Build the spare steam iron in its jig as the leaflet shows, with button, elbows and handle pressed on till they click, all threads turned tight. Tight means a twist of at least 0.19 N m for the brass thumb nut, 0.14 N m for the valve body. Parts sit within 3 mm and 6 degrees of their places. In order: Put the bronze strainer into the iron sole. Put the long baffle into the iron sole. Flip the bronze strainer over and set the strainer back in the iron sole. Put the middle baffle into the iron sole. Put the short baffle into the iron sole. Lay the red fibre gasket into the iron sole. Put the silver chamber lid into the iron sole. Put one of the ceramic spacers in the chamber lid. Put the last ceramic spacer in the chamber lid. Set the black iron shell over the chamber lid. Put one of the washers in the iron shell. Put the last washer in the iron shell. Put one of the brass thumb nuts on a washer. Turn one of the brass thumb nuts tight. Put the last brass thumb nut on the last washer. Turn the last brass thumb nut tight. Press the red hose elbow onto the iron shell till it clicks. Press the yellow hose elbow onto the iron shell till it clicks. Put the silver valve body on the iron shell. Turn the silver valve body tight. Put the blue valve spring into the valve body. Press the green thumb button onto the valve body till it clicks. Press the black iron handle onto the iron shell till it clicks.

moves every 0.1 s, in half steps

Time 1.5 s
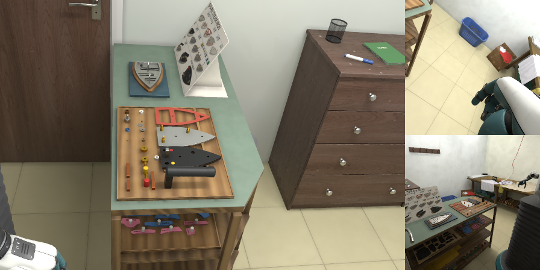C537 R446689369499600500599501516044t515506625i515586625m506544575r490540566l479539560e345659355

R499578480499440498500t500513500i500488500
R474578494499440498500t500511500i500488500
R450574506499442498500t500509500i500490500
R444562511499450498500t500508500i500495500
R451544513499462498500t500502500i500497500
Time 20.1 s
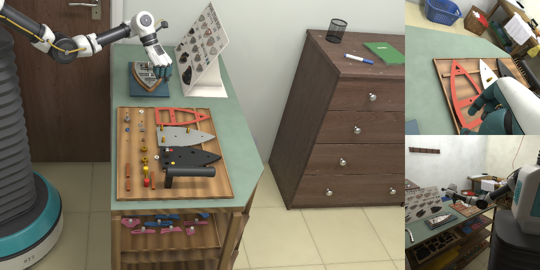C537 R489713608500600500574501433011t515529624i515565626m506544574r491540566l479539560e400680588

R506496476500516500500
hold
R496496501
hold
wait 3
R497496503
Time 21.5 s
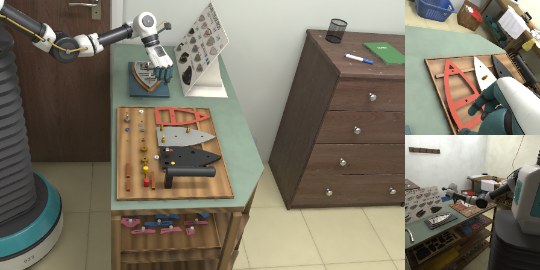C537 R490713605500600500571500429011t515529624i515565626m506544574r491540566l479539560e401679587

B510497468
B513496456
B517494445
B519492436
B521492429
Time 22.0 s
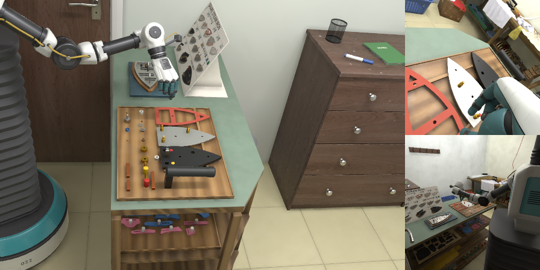C537 R498713578500600500558500419011t515529624i515565626m506544574r491540566l479539560e407679575

R497496500 B522491424
B523491420
B523491421
B523491422
B522491427
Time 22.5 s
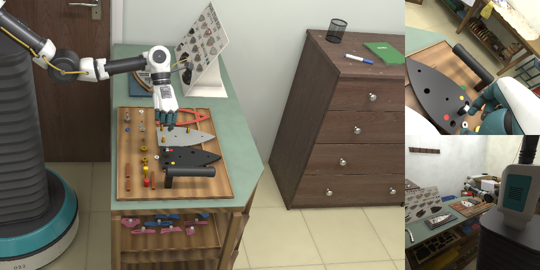C537 R500713531500600500533500406011t515529624i515565626m506544574r491540566l479539560e411679553

B520492433
B517494443
B514495452
B510496465
B507498477
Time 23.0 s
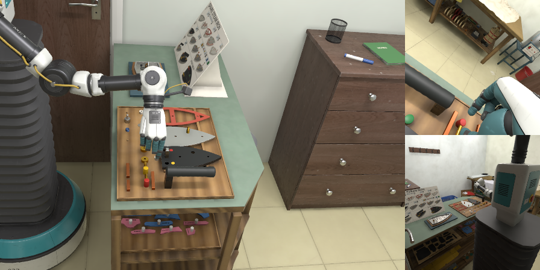C537 R493713498500600501514500401011t515529624i515565626m506544574r491540566l479539560e411679537

hold
hold
hold
hold
hold
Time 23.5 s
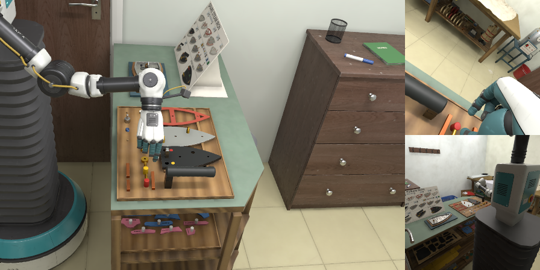C537 R492713496500600500512500401011t515529624i515565626m506544574r491540566l479539560e411679536

hold
Rt500488500i500512500
R497496503t500476500i500524500
Rt500471500i500528500
Rt500480500
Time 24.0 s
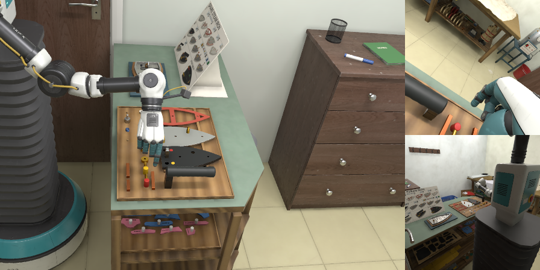C537 R492713496500600500512500401044t515507625i515588626m506544574r491540566l479539560e411679536

hold
hold
hold
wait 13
R498508501
R500528500
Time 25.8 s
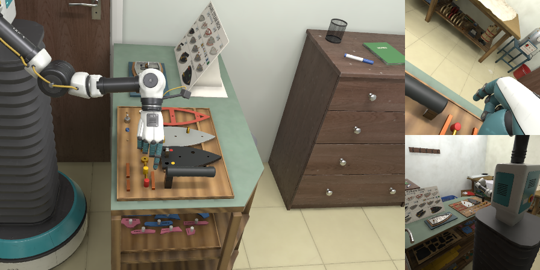C537 R492713496500600500512500401058t515497624i515596626m506544574r491540566l479539560e411679536

R500558500
R500584500
R498590501
R498578501
R498550501
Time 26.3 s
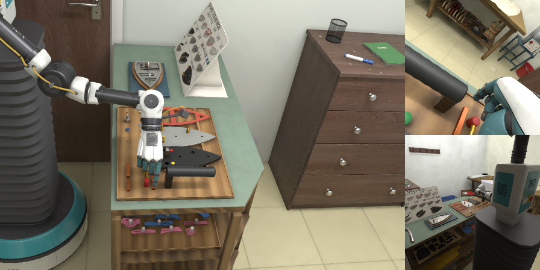C537 R493732496500600500512500401058t515497624i515596626m506544574r491540566l479539560e410680538

R497528503
R497512503
hold
hold
hold
hold
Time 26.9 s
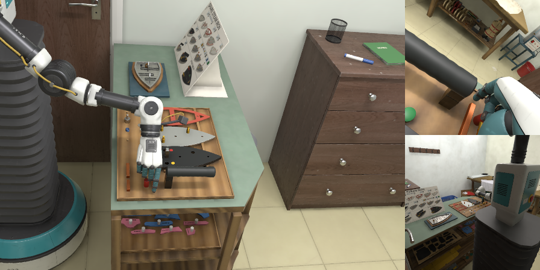C537 R493737496500600500512500401058t515497624i515596626m506544574r491540566l479539560e411680538

R497498500
R496500501498500501500
R496502501
R497502503
hold
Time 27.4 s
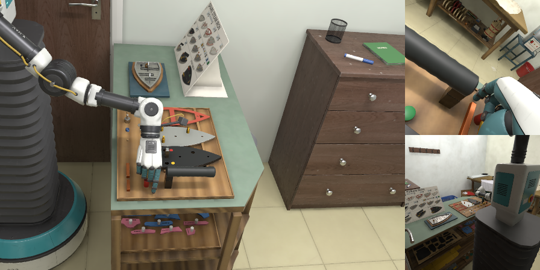C537 R493738496499600500512500401058t515497624i515596626m506544574r491540566l479539560e411680538

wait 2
Rt500505500i500496500
hold
Rt500504500
Rt500504500i500497500
Rt500504500i500497500
Rt500501500i499500500
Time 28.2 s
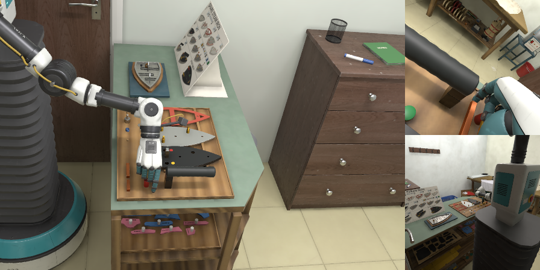C537 R493738496499600500512500401050t515503624i515591626m506544574r491540566l479539560e411680538

Rt500505500i500496500m500500499r500500499l500500499
Rt500509501i500491501m501500497r500500497l500500497
Rt500510501i501490501l501500497
Rt500511500i500489500m500500497r500500497
Rm500500497r500500497l501501498
R498496501m500500497l500500498
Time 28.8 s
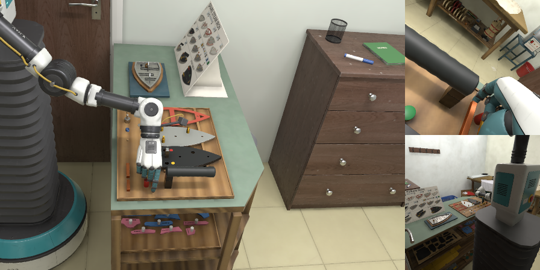C537 R493738496499600500512500401048t515504625i515590625m506544570r491540561l479540556e411680538

Ri501490501m500500497r500500497l500500498
Rm500500497l500500498
R497494503m500500497r499500497l500501498
R497486503
R498480501m500500497r500501498l500501498
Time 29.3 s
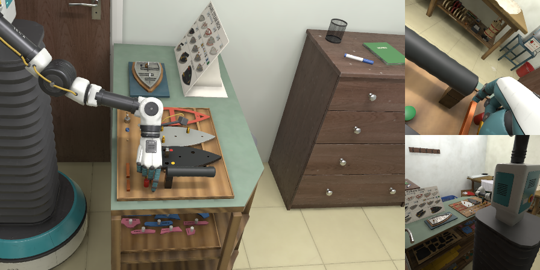C537 R493737496500600500512500401048t515504624i515591626m506544565r490540558l479541553e411680538

R508478501
R516484500
R523492502m500501499r499502499l500501499
R521500503
R513506502
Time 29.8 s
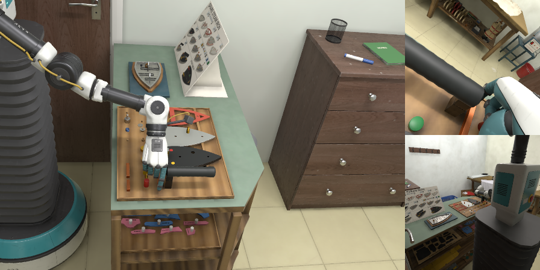C537 R497736496499600500512500401049t515504624i515591626m506545563r490542556l478542551e416673539

R503510503
R497508503
R497502503
R497498500
hold
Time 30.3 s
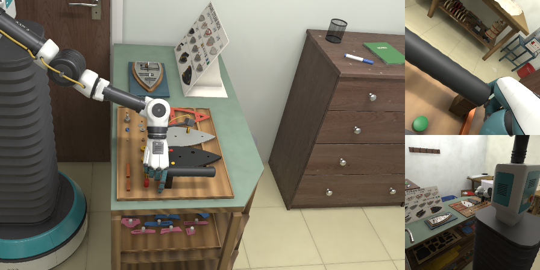C537 R498738496499600500512500401049t515504624i515591626m506545563r490542556l478542551e418671540

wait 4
R494494502
hold
hold
hold
Rt500505500i500495500
Rt500499500i500499500
Rt500498500i500502500
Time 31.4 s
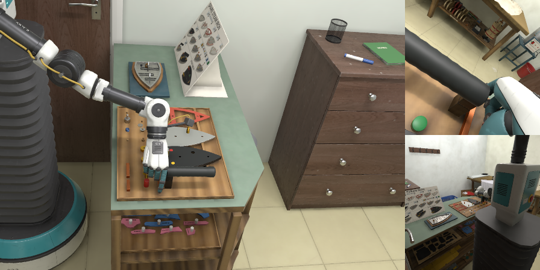C537 R498738496499600500512500401051t515503624i515591626m506545563r490542556l478542551e418671540

Rt500496500i500504500
R496496501
Rt500496500i500501500m500499502r500499501l500499501
Rm500499506r500497503l500500503
Ri500501500m500498507r500499506l500499504
R497488503m500499507r500500505l501497504
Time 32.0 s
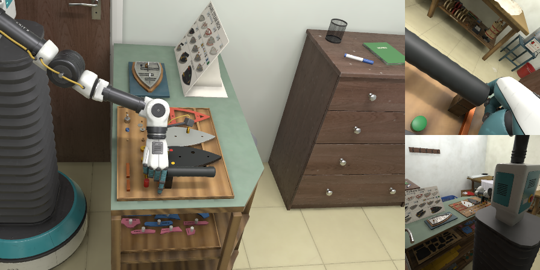C537 R497738495499600500512500401057t515498624i515595626m506543568r490540559l478541554e418671540

R497476503m500500505r500500503l501498505
R497472503m500501504r500500502
Rr500500502
Rr500500502l500500502
Rr500500502
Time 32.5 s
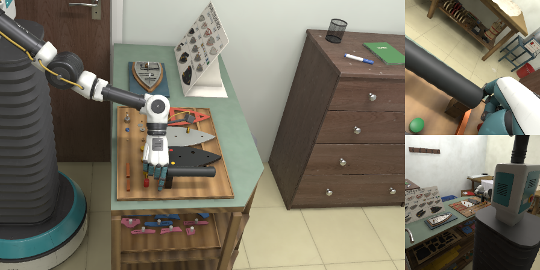C537 R497735496499600500512500401058t515497624i515596626m506544574r490540564l478539559e416673539

Rr500500502
hold
R497504500502498499500
R499514498
R499516498
R500508500
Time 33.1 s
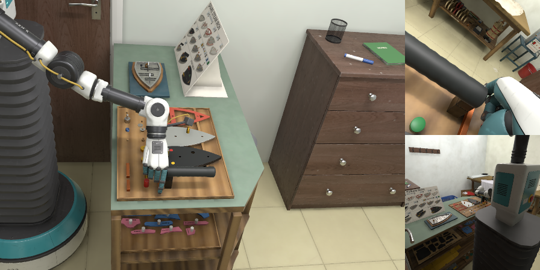C537 R498738495500600501513501401058t515497624i515596626m506544574r490540566l478539560e417672539

hold
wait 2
Rt500505500i500496500
hold
Rt500505500i500496500
Rt500505500i500496500
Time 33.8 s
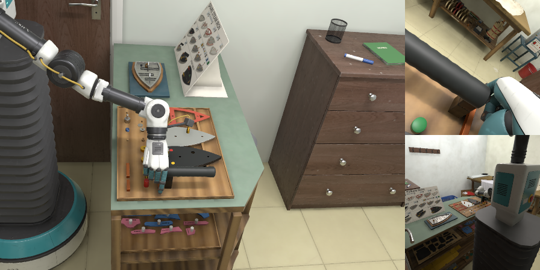C537 R498738495500600501513501401051t515502624i515592626m506544574r490540566l478539560e418671539

Rt501500500
Rt500504500l501500499
Rt500509501i500493501m500500498r500500498l501500498
Rt500513501i501490501m500500497r500500497l501500497
Rm500500497r500500497
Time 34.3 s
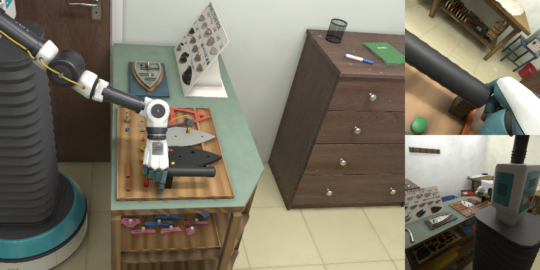C537 R498738495500600501513501401048t515504625i515591626m506544572r490540564l479539558e418671539

Ri501489500m500500497r500500497l501500497
Ri500488500m500500497r500500497
Rm500500497r500500497l500500498
Rm500500497r500500497l500500498
hold
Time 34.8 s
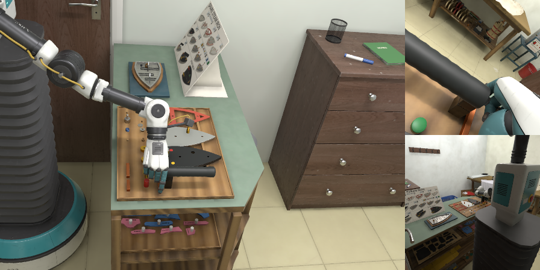C537 R498738495500600501513501401048t515504625i515590626m506544568r490540560l479539554e418671539

R498490501m500500497r500501497l500501498
R498482501497498500500
R495472504m500500497l500501498
R487466509
R477462519i501489501m500501498r500501499l500501499
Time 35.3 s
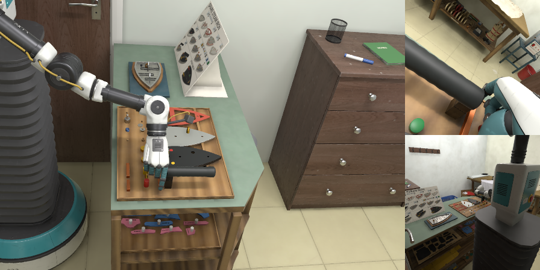C537 R497734495500600499514499401048t515504625i515590626m506544563r490541557l478541552e415674539

R468466530
R461476544
R456488553t500511500i500489500r499502499l500501500
R453496559
R454496560
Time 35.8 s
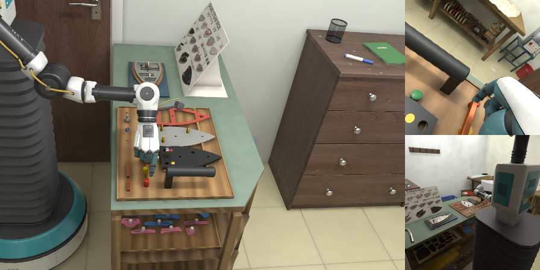C537 R488730506500600499514499401049t515504625i515590626m506545562r490543556l478542551e404687543

R454496557
R454496557
R453498559
R454498557
R457502555
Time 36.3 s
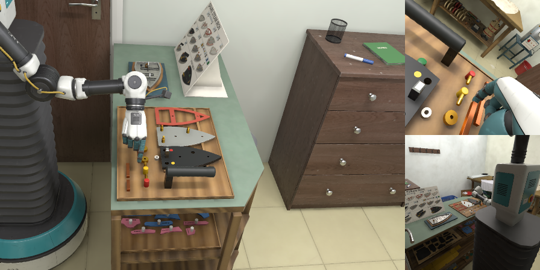C537 R477730520500600499514499401049t515504625i515590626m506545562r490543556l478542551e394695551

R462510548
R476528531
R489540512
R498534501
R500518500
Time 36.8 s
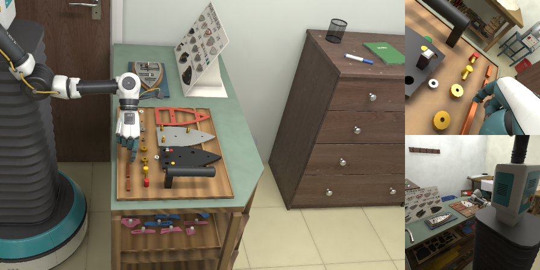C537 R472737527500600499514499401049t515504625i515590626m506545562r490543556l478542551e389697556

hold
R497500503
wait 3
Rt500505500i500494500
Rt500499500i500499500
Rt500498500i500502500
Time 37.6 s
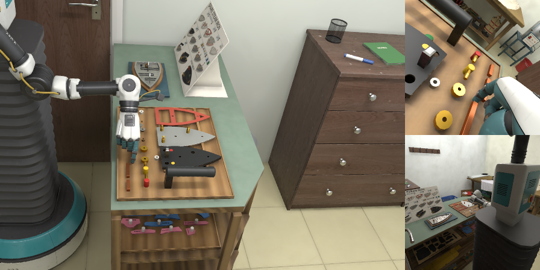C537 R472738527500600500514500401050t514503625i515591625m506545562r490543556l478542551e389697555

Rt500496500i500504500
hold
Rm500499502r500499502l500499501
Rt500498500i500501500m500499506r500498504l501498503
Rr501497505l501498506
R498490501i500501500m500500506r500499506l500499503
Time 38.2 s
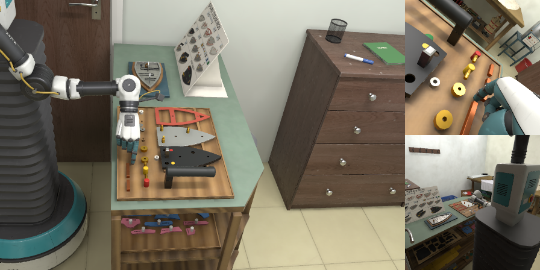C537 R472738527500600499514500401057t514498625i515596625m506544568r490540560l478540555e388697555

R498478501m500500506l500500502
R498474501m500500505r500500504l500500502
R498482501r500500502
Rr500500502
Rl501500501
R498496501
Rl501500501
Rl500499501
hold
